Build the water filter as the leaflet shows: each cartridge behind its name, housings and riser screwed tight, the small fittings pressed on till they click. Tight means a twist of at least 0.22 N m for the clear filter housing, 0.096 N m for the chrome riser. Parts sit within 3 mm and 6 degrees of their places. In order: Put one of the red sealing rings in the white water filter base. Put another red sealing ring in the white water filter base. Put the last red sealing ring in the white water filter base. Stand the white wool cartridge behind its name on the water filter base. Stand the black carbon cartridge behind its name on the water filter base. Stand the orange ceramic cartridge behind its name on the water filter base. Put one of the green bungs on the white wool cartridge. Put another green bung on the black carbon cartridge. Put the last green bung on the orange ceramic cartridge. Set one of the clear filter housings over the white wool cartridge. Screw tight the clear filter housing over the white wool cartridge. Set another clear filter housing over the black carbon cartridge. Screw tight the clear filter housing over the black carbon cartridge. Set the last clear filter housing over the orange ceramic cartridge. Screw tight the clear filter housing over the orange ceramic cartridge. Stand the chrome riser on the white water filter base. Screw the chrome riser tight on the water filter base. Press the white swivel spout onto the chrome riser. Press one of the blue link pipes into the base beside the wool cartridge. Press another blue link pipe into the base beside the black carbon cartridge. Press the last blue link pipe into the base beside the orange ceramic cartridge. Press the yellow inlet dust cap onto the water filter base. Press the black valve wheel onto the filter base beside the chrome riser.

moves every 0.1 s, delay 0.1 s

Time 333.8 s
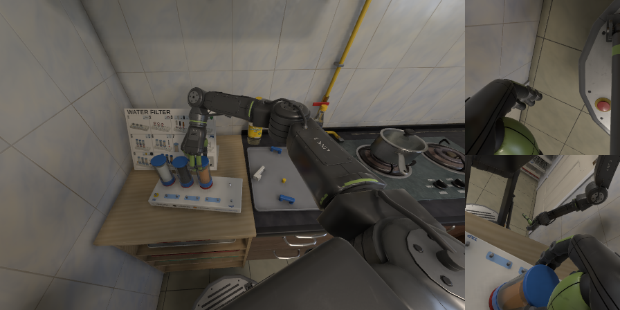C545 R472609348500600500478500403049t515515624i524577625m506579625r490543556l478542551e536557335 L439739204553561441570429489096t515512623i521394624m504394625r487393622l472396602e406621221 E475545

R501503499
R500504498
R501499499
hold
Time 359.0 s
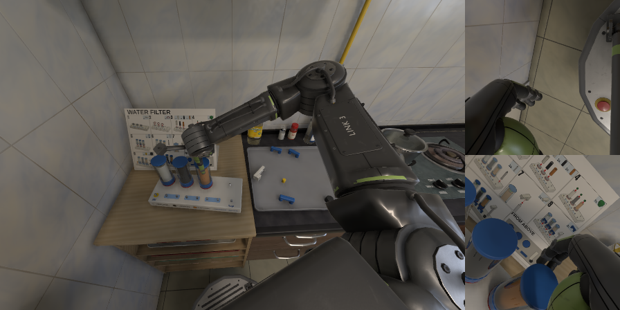C545 R472610348501600500464500593060t515509624i524583625m506584625r490541560l478540555e552535333 L439739204553561441570429489096t515512623i521394624m504394625r487393622l472396602e406621221 E475545

R502500499499450500500r500499505
R502499500499457501500l501499503e525495495
R502499500499465501500m501500500r500500502
R501498500500469500500l500500501
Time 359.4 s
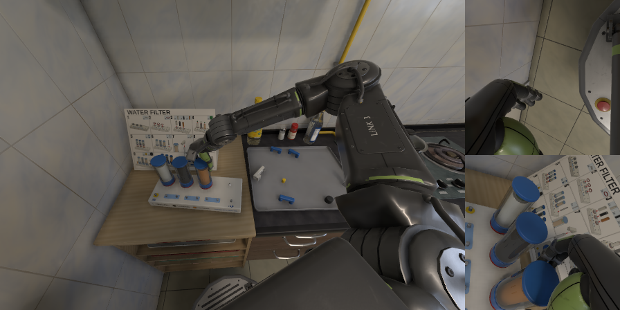C545 R472611348500600500415500553060t515509624i524584625m506584625r490540565l479539559e563534331 L439739204553561441570429489096t515512623i521394624m504394625r487393622l472396602e406621221 E475545

R500499500500470500500
R500499500500471501500i499499500e507520503
R500499499499471501500e510535505
R501500498499470500500e504544506
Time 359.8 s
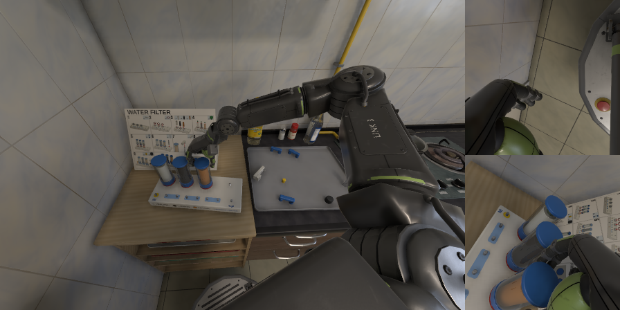C545 R472610348500600500402500518060t515510624i524584625m507584625r490540566l479539559e565537332 L439739204553561441570429489096t515512623i521394624m504394625r487393622l472396602e406621221 E475545

R500500499500465500500e498545505
R501500499500459500500e485541505
R501499499500454500500
R500499498500451500500i501500500
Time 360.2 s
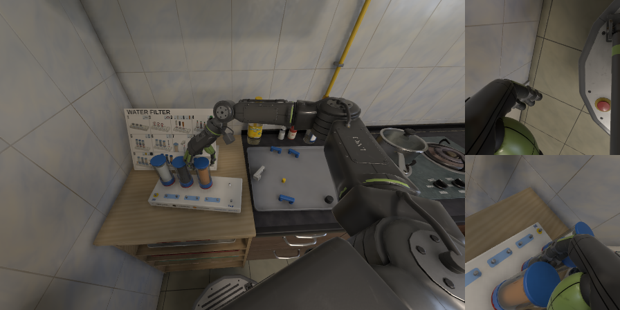C545 R472610348500600500410500456060t515510624i523584625m507584625r490540566l479539559e561557334 L439739204553561441570429489096t515512623i521394624m504394625r487393622l472396602e405621221 E475545

R500499498500455500500
R500499499500465499500
R501499499500478499500e477497500
R501499499
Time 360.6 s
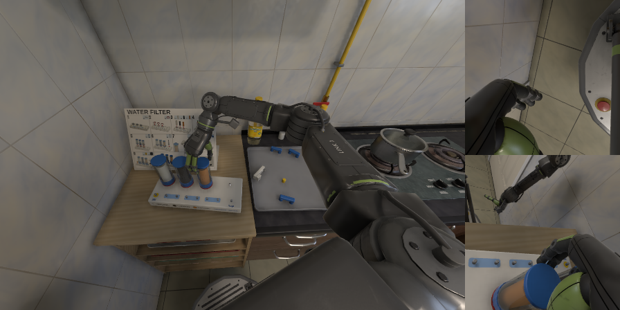C545 R472610348500600500442500418060t515510624i524584625m507584625r490540566l479539559e550560335 L439739204553561441570429489096t515512623i521394624m504394625r487393622l472396602e406621221 E475545

R502498500501498500500
hold
Rt500502500i500497500m500497500
R500500499500502500500t500505500i500495500m500495500
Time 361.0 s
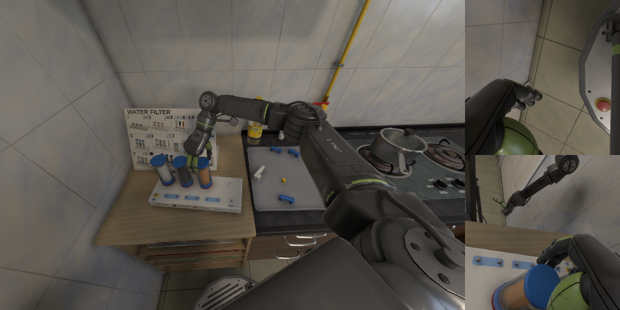C545 R473610348499600500446500416059t515510624i524583625m507583626r490540566l479539559e547559336 L439739204553561441570429489096t515512623i521394624m504394625r487393622l472396602e405621221 E475545

R499500499500505500500t500505500i500495500m500495500
R500499499500511500500t500505500i500495500m499500500
R501499499500519500500t500501500i499500500m500499500
R501499499501528500500t501505500i499498500m500496499
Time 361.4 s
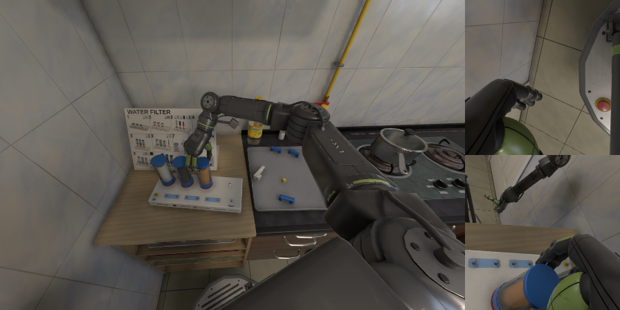C545 R472610348500600500433500426052t515513624i524579625m506581626r490540566l479539559e552559336 L439739204553561441570429489096t515512623i521394624m504394625r487393622l472396602e406621221 E475545

R501499499501537500500t501510499i499495500m500494499r500500497l500500498
R501499500501541501500t501513498i499493499m499493498l501500497e533489496
R501499500500543501500r500500497
R501499500500541501500t501512498i499492499m500491498r500500497l501501497e522476495
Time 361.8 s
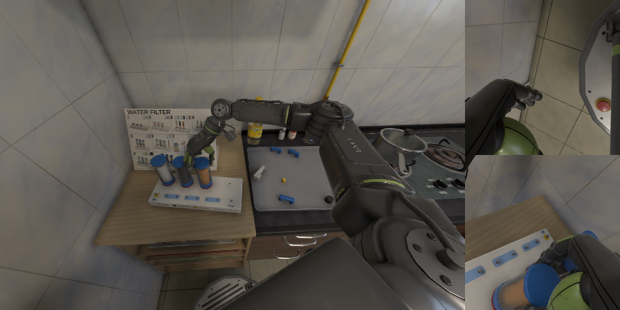C545 R472611348500600500403501475049t515516624i524579625m506581625r490540563l479539557e564555334 L439739205553561441570429489096t515512623i521394624m504394625r487393622l472396602e406621221 E475545

R501499501501538501500r500500497
R501499501501536500500r500500497l500500498
R501499500501535500500r500500497l500500498e502494499
R502499500501536500500
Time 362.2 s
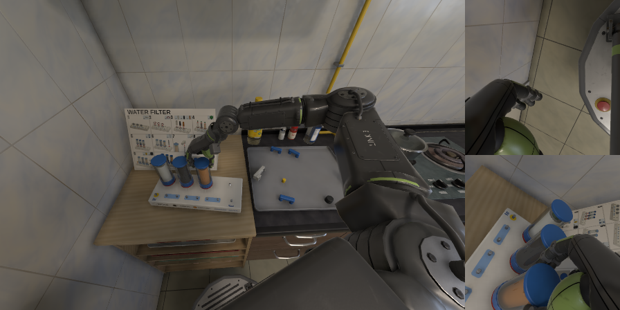C545 R472611348500600500404500528049t516515624i524579625m507580625r490540559l479540554e568548333 L439739205553561441570429489096t515512623i521394624m504394625r487393622l472396602e406621221 E475545

R502499500500537500500
R501499500500541500500r499501499l500501499
R501499500501547500500
R501499500501551500500
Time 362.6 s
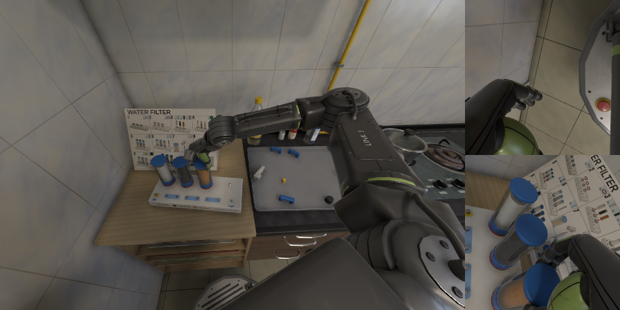C545 R471611348500600500438500578049t516516624i524579625m507580625r490541558l478541552e562549334 L439739204553561441570429489096t515512623i521394624m504394625r487393622l472396602e406621221 E475545

R501498500501552500500t499512499r500501499l500501499e457501505
R501498501501551500500
R501498500501551499500e453503500
R502498500501552500500i500493499m499493499r500502499e453502497
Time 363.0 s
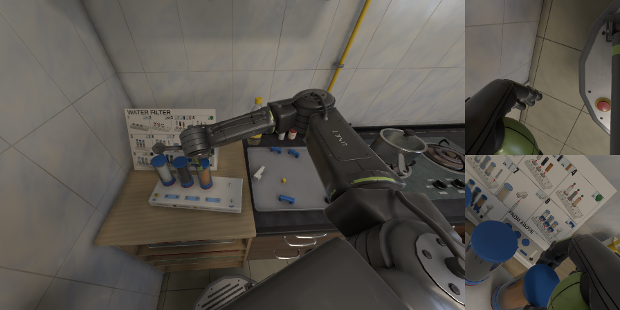C545 R471611348499600500509500600049t516514624i524578625m507579625r490541557l478542551e544550335 L439739204553561441570429489096t515512623i521394624m504394625r487393622l472396602e406621221 E475545

R502498500501551500500e454489493
R503497500501545500500e460481491
R503497500501536499500e472489492
R503497500501523499500
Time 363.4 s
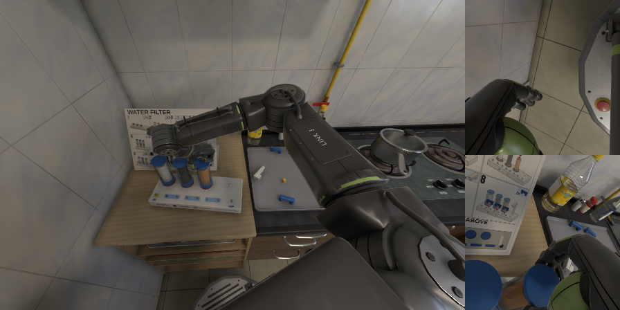C545 R472611349500600500568500573049t515514624i525577625m506579626r490543556l478542551e528546333 L439739204553561441570429489096t515512623i521394624m504394625r487393622l472396602e406621221 E475545

R502497499501509500500
hold
R502498499500500500500
hold
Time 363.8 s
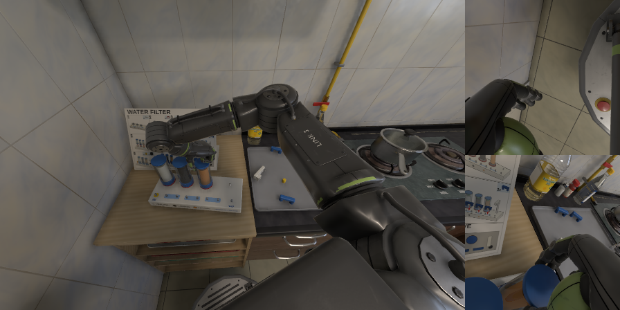C545 R472611348500600500574500567049t515514625i525577625m506579626r490543556l478542551e526546332 L439739204553561441570429489096t515512623i521394624m504394625r487393622l472396602e406621221 E475545

Ri499495499
R502498499500496500500t500506500i499497500m500497500
R502497499500490500500t500499500i500501500m500501500e503491500
R502497500500480500500t500497500i500502500m500502500e508482500
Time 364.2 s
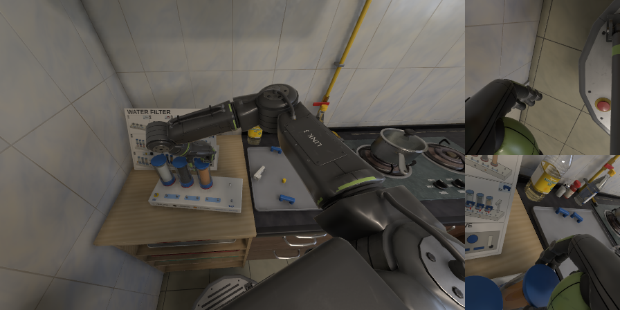C545 R472611348500600500570500571051t516513625i524578625m506580626r490543556l478542551e527545332 L439739204553561441570429489096t515512623i521394624m504394625r487393622l472396602e406621221 E475545

R502498499500469499500t499496500i500504500m500504500
R502500499500458499500t499497500i500504500m500504500
R502501499499451500500i500504500
R502500499499448500500i500502500r500500503l500500503
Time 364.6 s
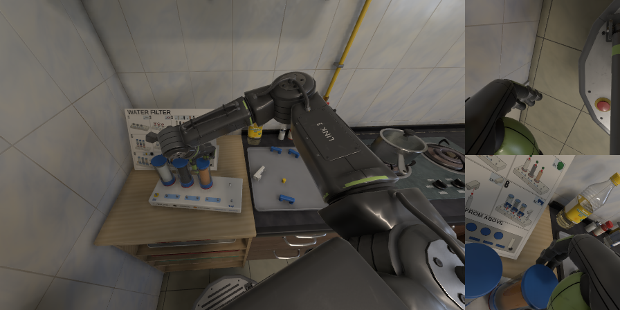C545 R472611349501600500520500598059t515509625i524583625m506584626r490543556l478542551e538540334 L439739205553561441570429489096t515512623i521394624m504394625r487393622l472396602e406621221 E475545

R502499498499446500500r500499504l500499504
R502500498499446500500t500501500r500498507l501498506e549499499
R502500499499446500500i499500500r500499504
R501499499499451501500r500500503l500500502
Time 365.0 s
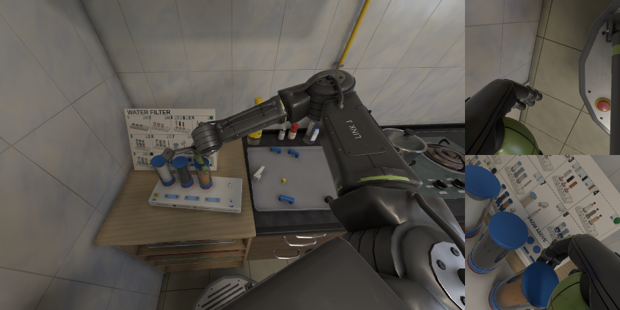C545 R472611348501600500443501582060t515509625i524584625m506584626r490541563l479540557e558539334 L439739204553561441570429489096t515512623i521394624m504394625r487393622l472396602e406621221 E475545

R502499499499458501500r500500502l500500502
R502499499499463500500e516497496
R501498500499466500500
R500498500499468501500m500499499r500499501
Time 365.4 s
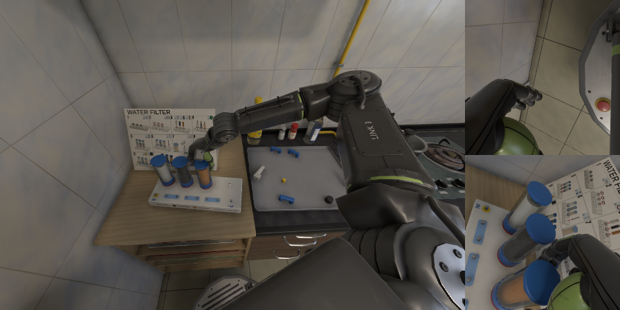C545 R472611347502600500410501543060t515510625i523585625m506585626r490541564l478540559e565539332 L439739204553561441570429489096t515512623i521394624m504394625r487393622l472396602e405621221 E475545

R501499500500469501500
R501499499500467500500r500499501e502531504
R500499498499463500500e498545505
R501500498499459500500l500499500e489545504
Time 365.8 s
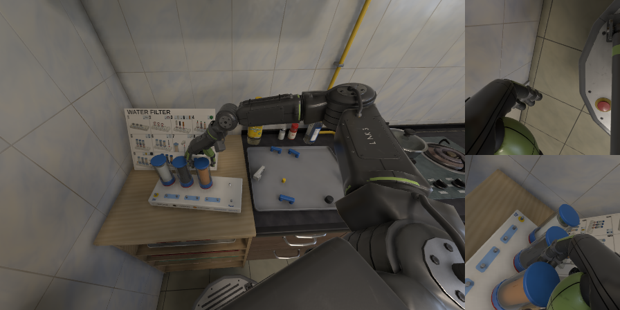C545 R472610348501600500400501497060t515510625i523584625m506584625r490540566l478540559e567546333 L438739204553561441570429489096t515512623i521394624m504394625r487393622l472396602e405621221 E475545

R501500499499455500500
R500500499499450500500
R500499499500447500500
R500498499500446500500
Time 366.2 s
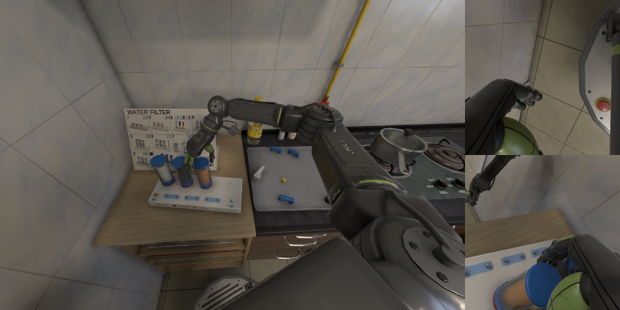C545 R473611348500600500432500427059t515510625i523584625m506584625r490540566l478539559e552561335 L439739204553561441570429489096t515512623i521394624m504394625r487393622l472396602e405621221 E475545

R501498500500452500500e449492499
R501498500501462499500
R501497500501476499500
hold
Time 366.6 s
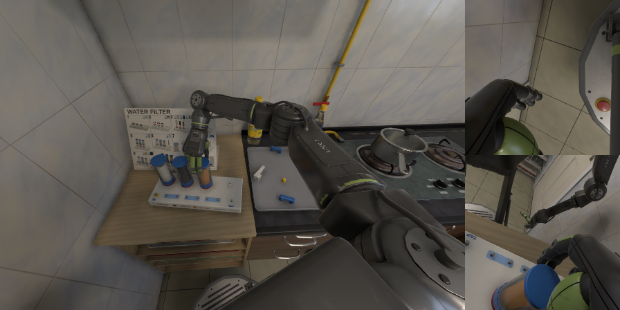C545 R473610348500600500481499402059t515510625i523584625m506584625r490540566l478539559e536558335 L439739204553561441570429489096t515512623i521394624m504394625r487393622l472396602e406621221 E475545

hold
R502500501501500500500
hold
Ri500499500m500499500
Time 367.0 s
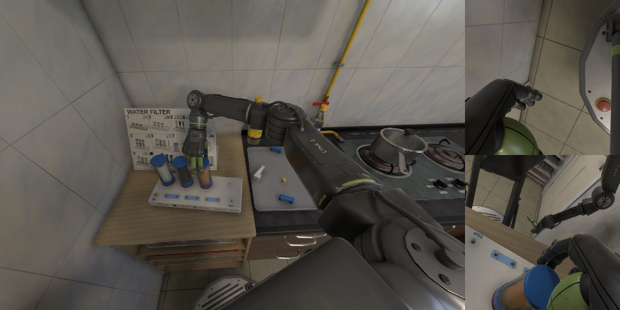C545 R473610348500600500484500401059t515510625i523584625m506584625r490540566l478539559e534558334 L439739204553561441570429489096t515512623i521394624m504394625r487393622l472396602e405621221 E475545

R500499499500502500500t500504500i500495500m500495501
R500499499500505500500m500495500
R501499499500511500500t500504500i500495500m500495500
R501500499500518500500t500499500i501500500m500499500
R501500499501528500500t500509499i500496500m500495499r500500499
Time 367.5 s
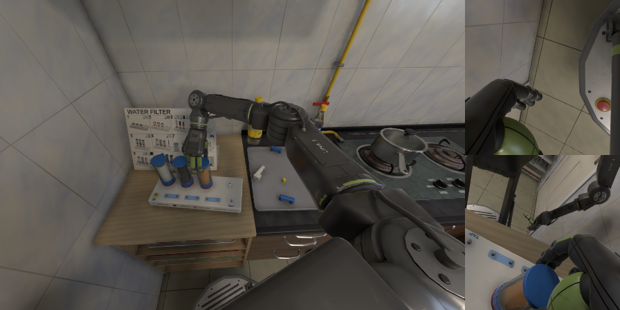C545 R473610348500600500472500404052t515513625i524579625m506580626r490540566l478539559e539559335 L439739204553561441570429489096t515512623i521394624m504394625r487393622l472396602e406621221 E475545

R501500499501538500500t501520497i499491499m500490498r500500497l501501498e540499502
R501500499500545501500t502526495i499487498m500487497l501501497
R501500499500550501500t502524495m500487497r500500497e549492497
R501500499501551501500t502526494i498486497m499484496r500500497l501500498
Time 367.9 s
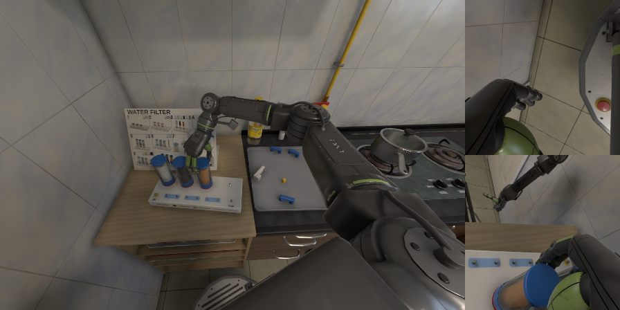C545 R472611348501600500430501428049t515515624i524578625m506580625r490540563l479540557e552559335 L439739204553561441570429489096t515512623i521394624m504394625r487393622l472396602e406621221 E475545

R501499500501548501500r500500497l500500498e532480495
R501499501501544501500i498486498r500500497l500500498e519464495
R502499501501538500500t502525495r500500497l500500498e507455495
R502499501501533500500
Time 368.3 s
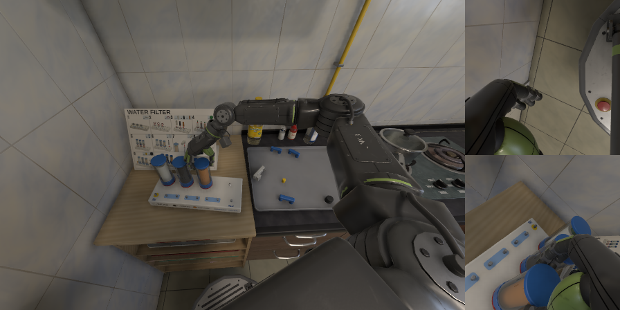C545 R472611348501600500400501498048t516516624i524578625m506579625r490540559l479540554e566544333 L439739205553561441570429489096t515512623i521394624m504394625r487393622l472396602e405621221 E475545

R502499501501531500500r500501498l500501498
R503499501501531500500
R503499501501531500500
R502499501501532500500r499501499l500501499
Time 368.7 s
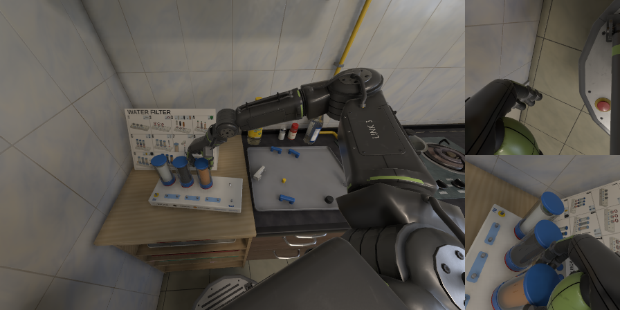C545 R471611347500600500409500542048t516516624i524578625m506579625r490541557l478541552e564537332 L439739205553561441570429489096t515512623i521394624m504394625r487393622l472396602e406621221 E475545

R502499501501536500500
R502499501501544500500
R501499501501550499500t500525495m500484496r500502499e462499504
R501498501502553499500
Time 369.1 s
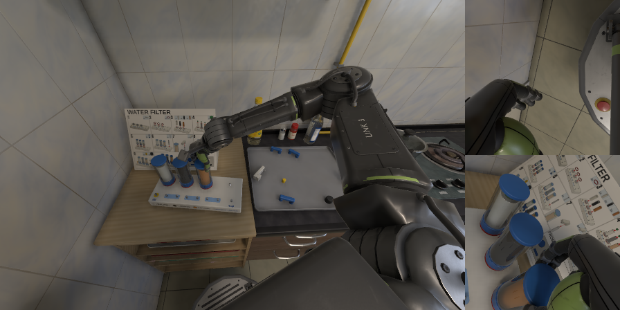C545 R471611348499600499440500580048t515516624i524578626m506579625r490541556l478542551e559538333 L439739204553561441570429489096t515512623i521394624m504394625r487393622l472396602e406621221 E475545

R503498502502549499500t507526495
R502499499499482500500t513526495e514499499
Rt518526495
hold
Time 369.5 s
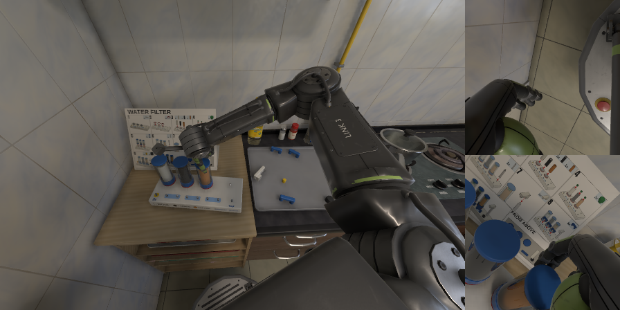C545 R472611348500600499473501596048t508514624i524576625m506577625r490543556l478542551e551537334 L439739205553561441570429489096t515512623i521394624m504394625r487393622l472396602e407621221 E475545

Rt503527494i498484497m500488497
hold
R497499496500500500500
R498499496500502501500
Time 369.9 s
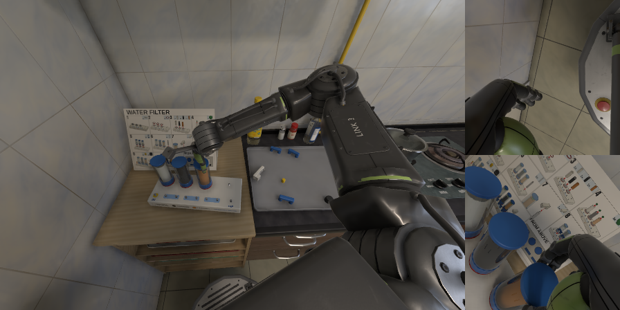C545 R471611348500600499459501591048t516515624i523578625m505577625r490543556l478542551e553537334 L438739204553561441570429489096t515512623i521394624m504394625r487393622l472396602e405621221 E475545

R497499497500504501500
R497499497500507500500
R497499497500509500500
R497499497500510500500
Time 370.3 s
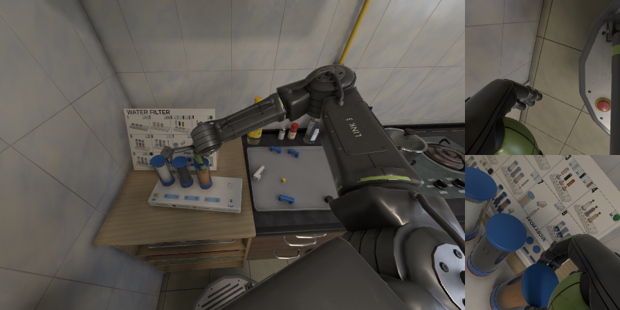C545 R471611348499600499467501594048t513515624i523578625m505577625r490543556l478542551e550537334 L438739204553561441570430489096t515512623i521394624m504394625r487393622l472396602e405621221 E475545

R498499497500511500500
R498499498500511500500
R499499498500510500500t511526495m500486496
R501499499500498500500t514527495i498486498
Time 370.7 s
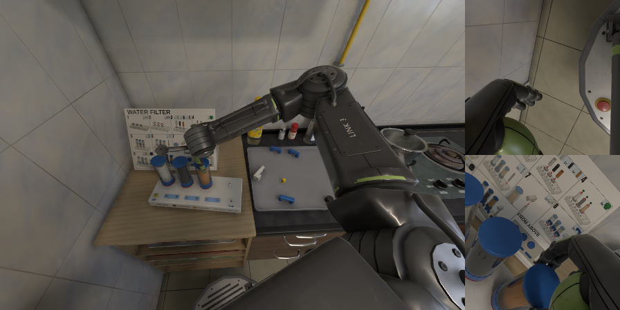C545 R471611348499600499482501598048t508515624i524577625m506578626r490543556l478542551e547538334 L439739204553561441570429489096t515512623i521394624m504394625r487393622l472396602e405621221 E475545

R501499499500494500500
Rt516527494
hold
hold
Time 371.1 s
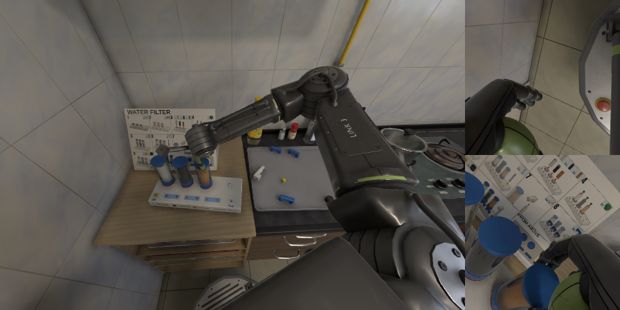C545 R471611348499600499477500597048t511515624i525578626m507578625r490543556l478542551e549538334 L439739204553561441570429489096t515512623i521394624m504394625r487393622l472396602e405621221 E475545

Rt509518498i498490499m499491498
Rt502504500i499498500m500498500
Rt500498500i500501500m500501500
Rt501497500i500504500m500503500
Rt502494500i500506500m500506500r500499501l500500501
Rt504489500i499511500m500512500r500498504
